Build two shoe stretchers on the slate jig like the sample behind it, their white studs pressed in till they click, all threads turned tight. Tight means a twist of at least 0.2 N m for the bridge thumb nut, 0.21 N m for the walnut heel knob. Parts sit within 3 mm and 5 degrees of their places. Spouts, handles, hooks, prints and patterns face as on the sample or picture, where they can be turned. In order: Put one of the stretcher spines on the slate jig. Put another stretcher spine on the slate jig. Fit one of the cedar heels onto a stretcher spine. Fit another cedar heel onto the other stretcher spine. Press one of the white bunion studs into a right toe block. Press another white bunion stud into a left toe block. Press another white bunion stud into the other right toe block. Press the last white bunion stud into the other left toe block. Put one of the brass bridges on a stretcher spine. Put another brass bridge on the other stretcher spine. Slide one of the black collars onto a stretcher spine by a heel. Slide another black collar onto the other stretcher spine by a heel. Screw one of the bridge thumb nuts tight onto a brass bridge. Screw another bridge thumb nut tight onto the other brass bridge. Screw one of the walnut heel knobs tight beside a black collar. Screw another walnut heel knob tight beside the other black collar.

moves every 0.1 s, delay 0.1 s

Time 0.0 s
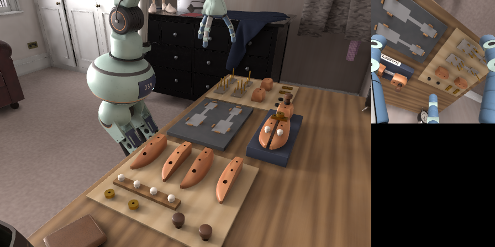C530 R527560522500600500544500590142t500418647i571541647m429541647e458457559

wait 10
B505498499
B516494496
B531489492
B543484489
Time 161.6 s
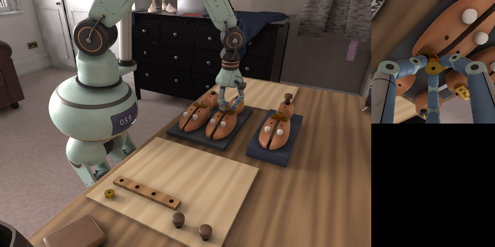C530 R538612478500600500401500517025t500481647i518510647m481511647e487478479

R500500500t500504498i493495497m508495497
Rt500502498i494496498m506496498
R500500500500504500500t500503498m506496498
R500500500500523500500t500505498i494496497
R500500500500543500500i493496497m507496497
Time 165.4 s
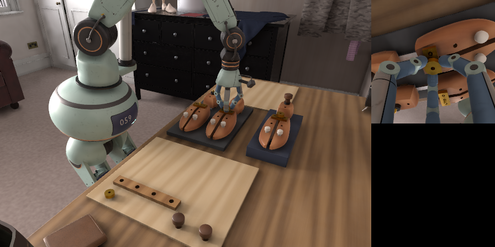C530 R538612478500600500404500472022t500481646i516509646m483509647e487478479

R500500500500475500500t500497500i503501500m498501500
R500500501500456500500t500495500i504502500m496502500
R500500501500447500500t500494500i505503500m496503500
R500500500500446500500t500496500
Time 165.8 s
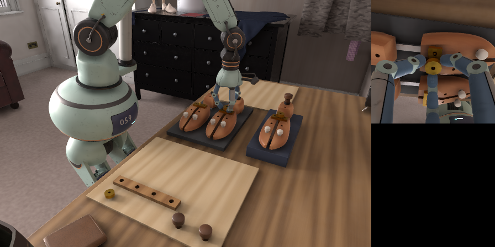C530 R538612478500600500427500432030t500477646i520511646m479511647e487478479

R500500500500445500500
R499500500500446500500
R499500500500447500500
R500500500500446500500
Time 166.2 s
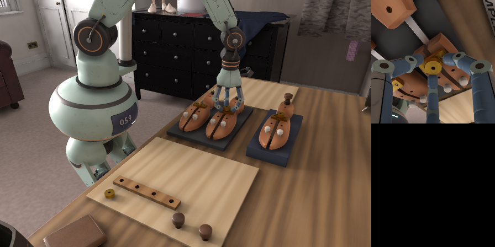C530 R538612478500600500501500400036t500474646i523513647m477512647e487478479

R500500500500446500500
R499500500500446500500
R499500500500445500500
R500500500500446500500
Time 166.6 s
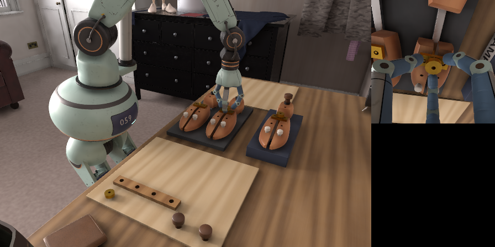C530 R538612478500600500575500434036t500474646i523513647m477512647e487478479

R500500499500447500500
R500500499500446500500
R500500500500446500500
R500500500500446500500
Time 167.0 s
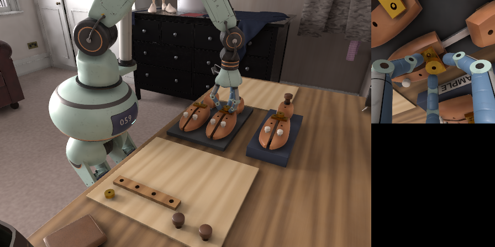C530 R538612478500600500600500509036t500474646i523513647m477512647e486478479

R500500500500445500500
R500500499500445500500
R500500499500446500500
R501500500500446500500
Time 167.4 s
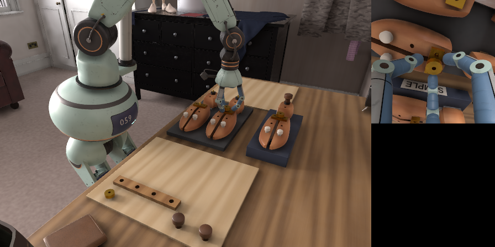C530 R538612478500600500561500579036t500474646i523513647m477512647e486478479

R501500500500445500500
R500500500500446500500
R500500500500446500500
R501500500500446500500
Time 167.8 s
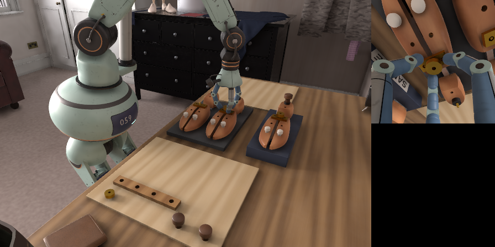C530 R538612478500600500482500598036t500474646i523513647m477512647e487478478

R501500500500447500500
R500500500500446499500
R500500501500445499500
R500500501500450500500
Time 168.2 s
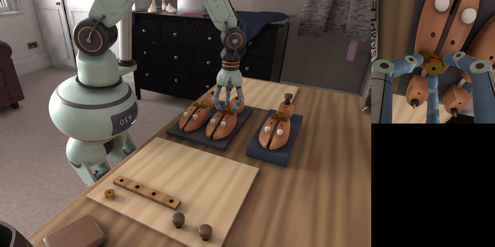C530 R538612478500600500415500553036t500474646i523513647m477512647e487478479

R500500500500470500500
R500500500500490500500
hold
R500500500
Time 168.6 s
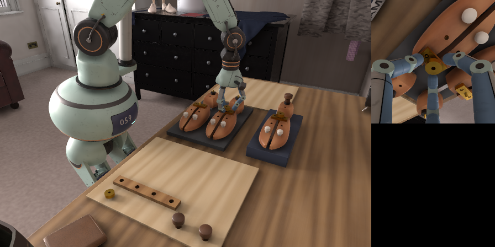C530 R538612478500600500402500518036t500474646i523513647m477512647e487478479

Rt500506500i495497500m506497500
Rt500502500i498499500m502499500
Rt500504499i494497498m507497498
Rt500505500i496498500m505498500
Rt500504500
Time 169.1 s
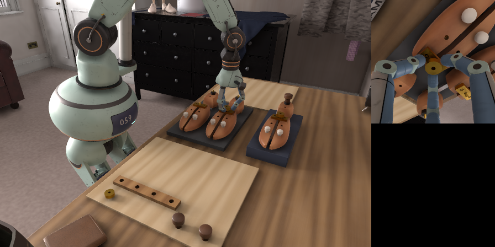C530 R538612478500600500402500519026t500478646i518510646m482510646e487478479

Rt500504501i497499501m499501501
Rt500501499i498499499m503498498
Rt500504498i494497497m508495496
R500500500500504500500t500505497i493496496m509495495
R500500500500523500500m508495496
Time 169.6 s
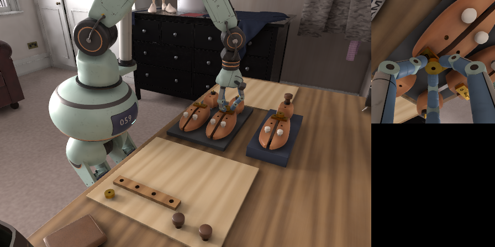C530 R538612478500600500402500519022t500481646i516509646m483510646e487478479

R500500500500543500500
R500500499500552500500
R500500499500554500500t500506498i491497496m509494496
R500500500500555500500t500506497i490497495m510493495
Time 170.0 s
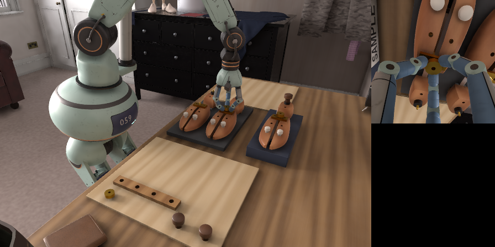C530 R538612478500600500434500575021t500482646i517509646m484510646e487478479

R500500500500554500500
R500500500500555500500t500506497
R500500500500555500500
R500499500500555501500i489497496
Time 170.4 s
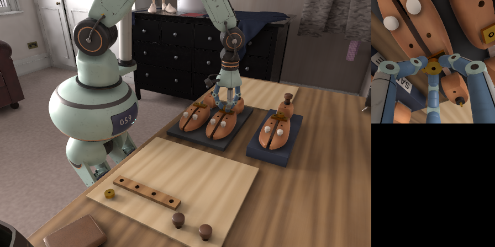C530 R538612478501600500510500599021t500482646i517509646m484510646e487478479

R500499500500555501500
R500500500500555500500
R500500500500555500500
R500500500500555500500
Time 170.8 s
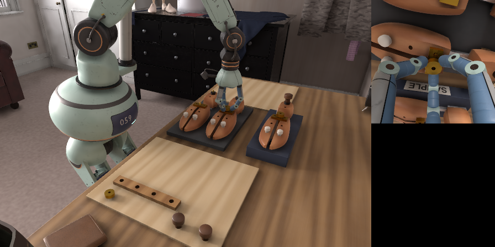C530 R538612478500600500580500559021t500482646i517509646m484510646e487478479

R500500500500555500500
R500500500500554500500
R500500500500554500500
R500500500500554500500
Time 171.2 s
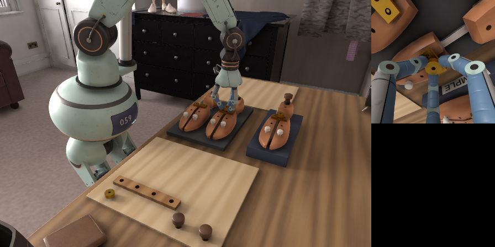C530 R538612478500600500598500480021t500482646i517509646m484510646e487478479

R500500500500555500500
R500500500500554500500
R500500500500555500500i489498495m509492495
R500500500500555500500
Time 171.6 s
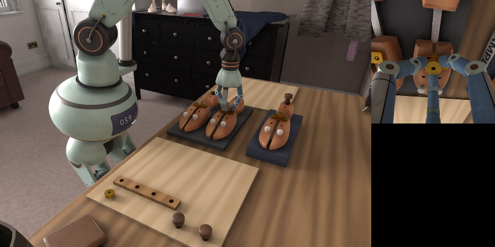C530 R538613478500600500551500414021t500482646i516509646m484510646e487478479

R500499500500555500500
R500499500500554500500
R500500500500554500500
R500500500500555500500
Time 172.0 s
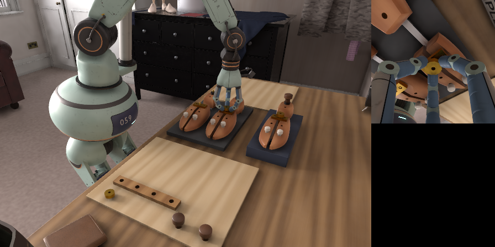C530 R538613478500600500471500404021t500482646i516509646m483509646e487479479

R500499500500555500500
R500499500500555500500
R500500500500551500500
R500500500500532500500
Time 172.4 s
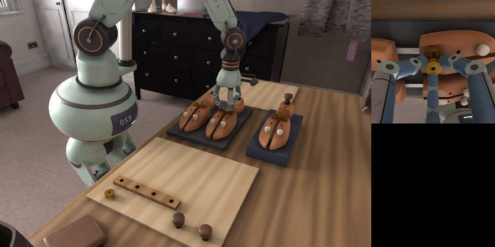C530 R538613478500600500410500457021t500482646i516509646m483509646e487479479

hold
Rt500504499i493499498m507495497
hold
Rt500503499i494499498m505496498
R500500500500498500500t500501499i498500499m502499499
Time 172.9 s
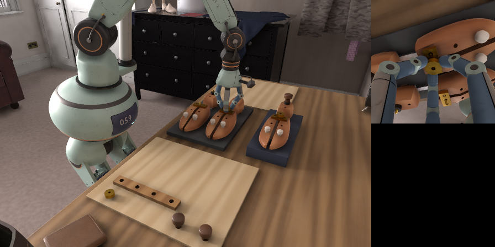C530 R538613478500600500403500474022t500482646i516509646m483509647e487479479

R500500500500493500500t500499500i501500500m499500500
R500500500500475500500t500497500i503501500m498501500
R500500500500456500500t500495500i504502500m496502500
R500500500500447499500
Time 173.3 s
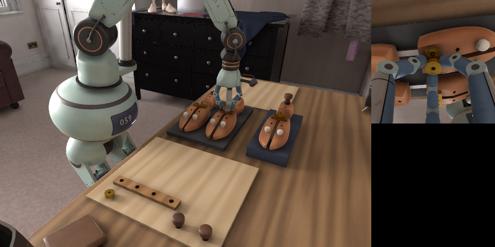C530 R538612478500600500414500449026t500479646i518510646m481510647e487479479

R500500501500445499500t500498500
R500500501500446500500t500499500i502501500m499502500
R499500500500445500500t500499500m499502500
R499500500500445500500t500498500i501501500
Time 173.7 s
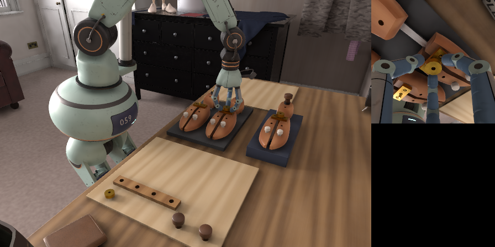C530 R538612478500600500479500402033t500476646i521512646m478512647e487478479

R500500500500446500500
R500500500500446500500
R500500499500446500500
R499500499500446500500
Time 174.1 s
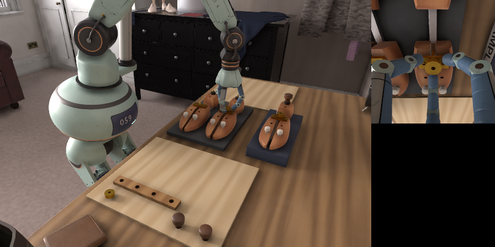C530 R538612478500600500558500419035t500474646i522513646m478513647e487478479

R499500500500446500500
R500500500500446500500
R500500500500446500500
R500500499500446500500
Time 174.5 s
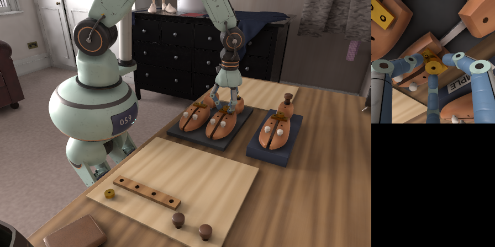C530 R538612478500600500599500487035t500474646i522513646m478513647e487478479

R500500499500445500500
R500500500500446500500
R500500500500446500500
R501500500500446500500
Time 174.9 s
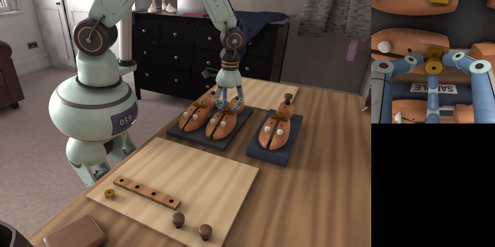C530 R538612478500600500576500565035t500474646i522513646m478513647e487478479

R501500500500445500500
R500500500500445500500
R500500500500445500500
R500500500500446499500
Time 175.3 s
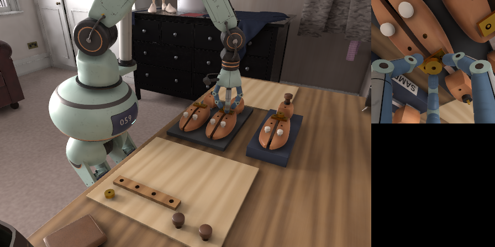C530 R538612478500600500503500600035t500474646i522513646m478513647e487478479

R501500500500447499500
R501500500500445500500
R500500500500445500500
R500500500500446500500
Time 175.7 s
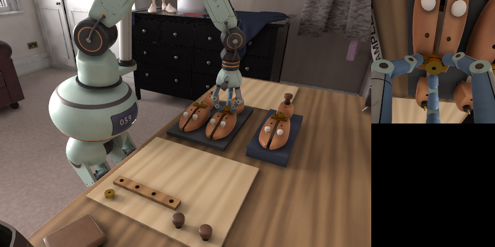C530 R538612478500600500429500570035t500474646i522513646m478513647e487479479

R500500500500449500500
R500500500500469500500
R500500500500489499500
hold
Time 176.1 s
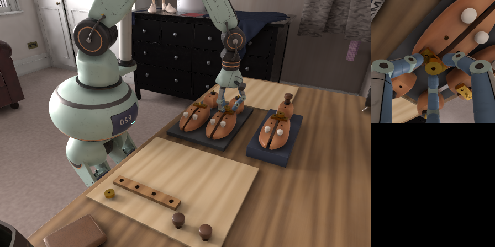C530 R538612478500600500402500519035t500474646i522513646m478513647e487479479

hold
Rt500505501i496497501m506497500
Rt500503500i499499500m502499499
Rt500504499i494497498m507496498
Rt500505500i495497500m504497500
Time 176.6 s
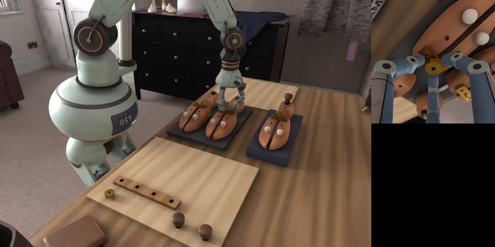C530 R538612478501600500402500518030t500477647i520511647m481512647e487478479

Ri497498500m499500500
Rt500504501i502501501
Rt500501499i498499499m503498499
Rt500503498i493496497m508496498
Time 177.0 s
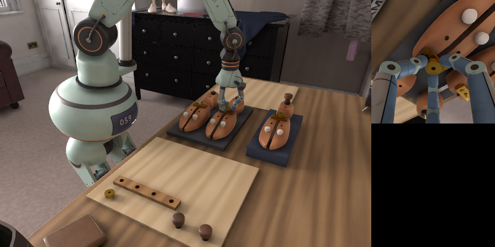C530 R538612478501600500402501518025t500482647i518510647m481511646e487478479

R500500500500504500500t500505497i491495496m510494496
R500500500500523500500m508495497
R500500500500543500500t500505498
R500500500500552501500m508495496
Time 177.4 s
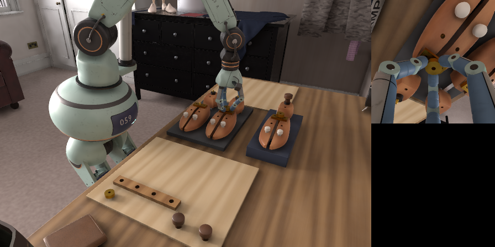C530 R538613478501600500409500541022t500482646i517509646m483510646e487478479

R500500499500555501500t500506498i490496496m509494496
R500500499500556500500t500507497i489495495m510493495
R500500500500555500500
R499500500500555500500
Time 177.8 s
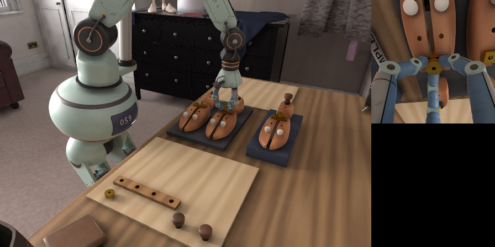C530 R538613478500600500469500595021t500483646i517509646m483510646e487478479

R499500500500555500500
R500500500500554500500
R500500500500554500500
R500500500500554500500
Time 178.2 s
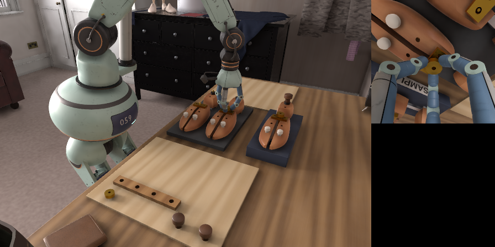C530 R538613478500600500550500586021t500482646i517508646m484510646e487478479

R500500500500554500500
R500500500500554500500
R500500501501555500500
R500500501501555500500
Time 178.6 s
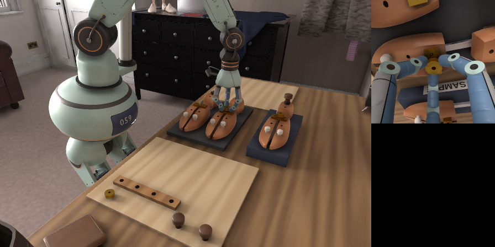C530 R538613478500600500598500522021t500482646i517508646m484509646e487478479

R500500500500555500500
R500500500500555500500
R500500501500554500500
R501500500500554500500
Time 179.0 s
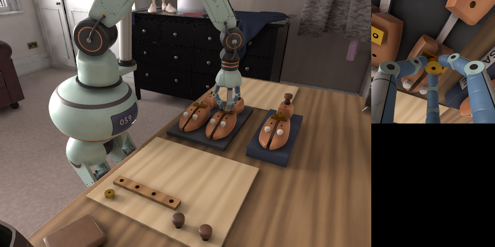C530 R538613478500600500582500442021t500482646i517508646m484509646e487478479

R501500500500555500500
R501500500500554500500
R501500500500555500500m509493495
R501500500500556500500
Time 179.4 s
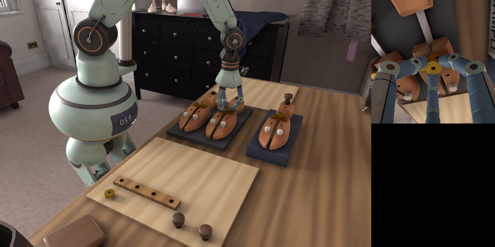C530 R538613478500600500512500401021t500482646i517508646m483509646e487479479

R501500500500555500500
R501500500500554500500
R501500500500555500500
R501500500500555500500
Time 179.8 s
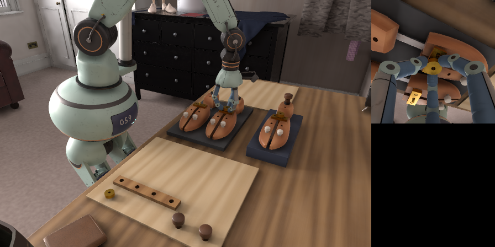C530 R538613478500600500434500424021t500482646i516508646m483509646e487479479

R501500500500551500500
R500500500500532500500
hold
hold
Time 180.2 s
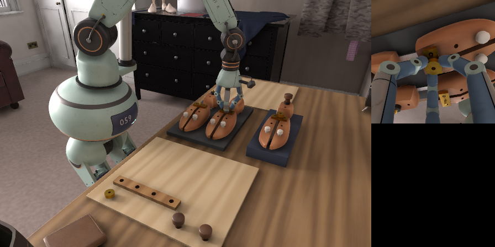C530 R538613478500600500403500474021t500482646i516509646m483508646e487479479

R500500500500500500500t501505498i491495496m509494496
Rt500503499i495497498m505496498
R501500500500498500500t500501499i498499499m502499499
R501500500500493500500t500499500i501501500m499500500
R500500500500475500500t500497500i502502500m498501500
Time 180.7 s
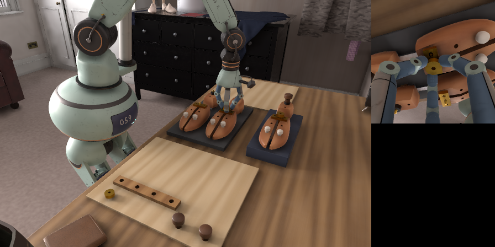C530 R538613478500600500404500471023t500482646i517509646m482509647e487479479

R500500500500456499500t500495500i504502500m496502500
R500500500500447499500t500494500i505503500m496504500
R499500500500446500500m497503500
R499500501500445500500i502501500m499502500
